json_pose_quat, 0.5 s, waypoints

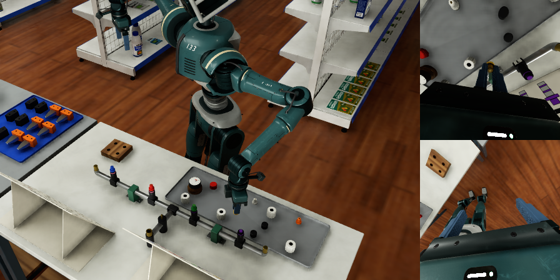R 300 -297 1225, -1 0 -100, 0 -100 0, 110. L 186 582 957, 0 0 -100, 31 95 0, 12. Base. Camera 721 1441 2127, -34 -68 -65, -90 44 1
{"right": {"position": [0.300, -0.297, 1.225], "rotation": [0.001, 1.000, 0.000, -0.003], "gripper": 0.110}, "left": {"position": [0.186, 0.582, 0.957], "rotation": [0.000, -0.155, -0.988, 0.002], "gripper": 0.012}, "base": [0.000, 0.000, 0.000]}

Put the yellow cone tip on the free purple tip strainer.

{"right": {"position": [0.300, -0.296, 1.226]}, "left": {"position": [0.202, 0.667, 0.988], "rotation": [0.001, -0.156, -0.988, 0.000], "gripper": 0.009}}
